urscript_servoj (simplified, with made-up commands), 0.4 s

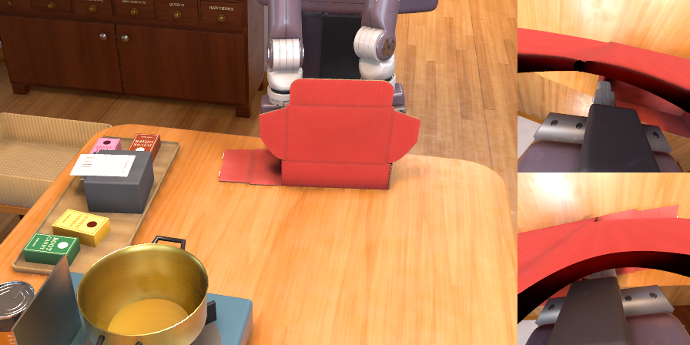R joints -11 50 33 78 0 19 7, 459 -114 46, 0 0 -100, 6 -100 0, 4. L joints -19 60 4 99 -25 23 45, 445 97 75, -1 17 -98, 5 -98 -17, 0. Torso joints 752. Base. Camera 1646 -14 789, -82 -11 -56, -13 99 -1
right: servoj([-0.1861, 0.8660, 0.5822, 1.3535, 0.0013, 0.3388, 0.1290])
right: rq_move(245)
left: servoj([-0.3250, 1.0484, 0.0665, 1.7300, -0.4383, 0.3937, 0.7938])
left: rq_move(255)
set_torso([0.752])
set_base([0.000, 0.000, 0.0000])

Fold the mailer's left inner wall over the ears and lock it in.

right: servoj([-0.1749, 0.8451, 0.5877, 1.3722, 0.0043, 0.3352, 0.1147])
right: rq_move(133)
left: servoj([-0.2457, 0.9844, 0.0589, 1.8312, -0.1461, 0.2732, 0.4428])
left: rq_move(146)
set_base([0.000, 0.000, -0.0002])
